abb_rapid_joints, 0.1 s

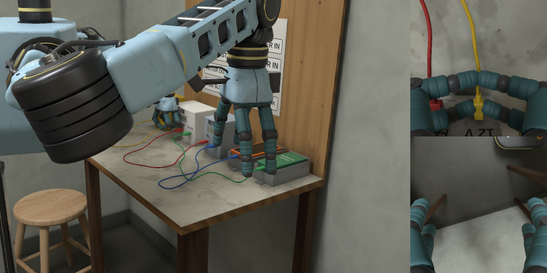R joints 150 85 -127 122 -74 107 128, 351 -353 284, 0 0 -100, 0 100 0, 112, tips 19 -66 131, 19 66 131, -19 66 131, -19 -66 131. L joints 70 79 -91 75 92 -72 -75, 423 542 30, -3 -1 -100, -32 95 0, 0, tips 19 5 107, 19 -6 108, -19 -10 106, -19 10 106. Torso joints 671. Base. Camera 101 -947 520, 29 90 -32, 96 -29 2
T_ROB_R: MoveAbsJ [149.7,85.5,-127.0,122.3,-74.1,106.7,127.7], vmax, fine, tool0;
T_ROB_R: g_MoveTo 111.7;
T_ROB_R: Set_thumb [18.6,-65.8,131.2];
T_ROB_R: Set_index [18.6,65.7,131.2];
T_ROB_R: Set_middle [-18.6,65.7,131.2];
T_ROB_R: Set_ring [-18.6,-65.7,131.2];
T_ROB_L: MoveAbsJ [70.5,78.6,-90.5,75.3,91.6,-71.7,-75.0], vmax, fine, tool0;
T_ROB_L: g_MoveTo 0.0;
T_ROB_L: Set_thumb [18.6,4.8,107.2];
T_ROB_L: Set_index [18.6,-5.7,107.5];
T_ROB_L: Set_middle [-18.6,-9.9,106.2];
T_ROB_L: Set_ring [-18.6,10.5,106.3];
Set_torso [671.4];
Set_base [0.0,0.0,0.0];

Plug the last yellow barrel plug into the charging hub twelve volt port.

T_ROB_R: MoveAbsJ [149.5,85.1,-127.1,122.0,-74.0,106.5,127.7], vmax, fine, tool0;
T_ROB_L: MoveAbsJ [70.6,76.9,-90.3,72.9,91.8,-72.1,-75.8], vmax, fine, tool0;
T_ROB_L: Set_thumb [18.8,-6.2,96.8];
T_ROB_L: Set_index [18.6,11.4,91.8];
T_ROB_L: Set_middle [-18.6,5.5,92.7];
T_ROB_L: Set_ring [-18.6,-4.9,92.6];
Set_base [0.1,0.1,0.0];
